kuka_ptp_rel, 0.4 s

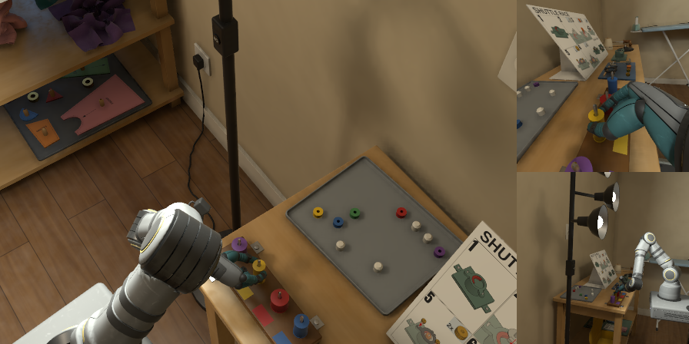R joints 21 37 55 139 85 -87 42, 405 18 67, 76 -14 -64, -18 -98 0, 9, tips 14 24 105, 13 54 105, 5 38 53. Torso joints 468. Base. Camera 33 -413 1214, 37 43 -83, 76 -66 0

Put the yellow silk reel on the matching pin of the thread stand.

PTP_REL {A1 0.17, A2 -0.28, A3 0.20, A4 0.01, A5 0.17, A6 0.11, A7 -0.22}
GRIP(14.5)
SET_thumb({thumb_x -0.6, thumb_y -12.4, thumb_z 2.0})
SET_index({index_x -1.1, index_y 11.8, index_z 2.4})
